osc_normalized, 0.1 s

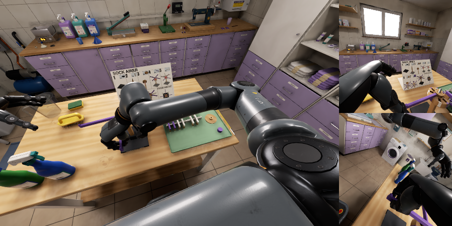R 359 82 291, -1 -1 -100, 6 100 -1, 5, tips 16 37 124, 24 58 125, 6 59 124, -14 43 56. L 539 333 378, 7 -69 -72, -99 7 -16, 96, tips 17 13 122, 29 -106 123, 6 -107 125, -18 -107 121. Base. Head -20 52. Camera 121 -26 716, 58 -21 -78, -34 -94 0

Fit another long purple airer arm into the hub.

[0.000, 0.000, 0.000, 0.000, 0.000, 0.000, 1.00, 0.000, 0.000, 0.000, 0.000, 0.000, 0.000, 0.000, 0.000, 0.000, 0.000, 0.000, 0.000, 0.000, 0.000, 0.000, 0.000, 0.000, 0.000, -1.00, 0.000, 0.000, 0.000, 0.000, 0.000, 0.000, 0.000, 0.000, 0.000, 0.000, 0.000, 0.000, 0.000, 0.000, 0.000, 0.000, 0.000]
